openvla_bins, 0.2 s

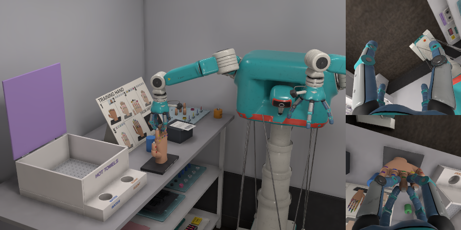R -57 55 1913, -1 94 34, -84 18 -51, 20, tips 0 -17 122, 18 0 123, 0 17 123, -17 0 123. L 493 13 1561, 0 93 36, -93 -13 33, 126, tips 0 73 123, 73 0 123, 0 -73 123, -73 0 123. Base. Camera 921, 0 -93 -36

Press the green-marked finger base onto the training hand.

128 123 126 128 128 128 50 128 128 128 128 128 128 128 128 128 128 128 128 128 128 128 128 128 128 255 128 128 128 128 128 128 128 128 128 128 128 128 128 128 128
